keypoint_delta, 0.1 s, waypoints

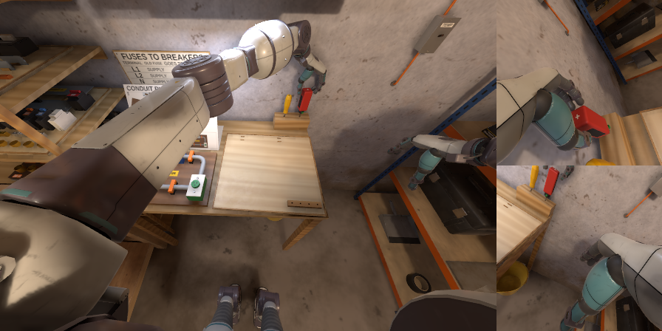R 527 459 324, 0 100 0, 9 0 100, 119, tips 21 -14 152, 30 130 154, 6 130 155. L 286 436 760, -2 99 11, -97 1 -25, 57, tips 22 -20 153, 34 -96 155, 9 -97 155. Base. Head 6 54. Camera 1521, 0 81 58, 100 0 0

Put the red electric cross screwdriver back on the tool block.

R501500501499498498499501498t500500500i500500500m500500500 L499477485500500500500500500t500500500i500500500m500500500 B500499500 E501500
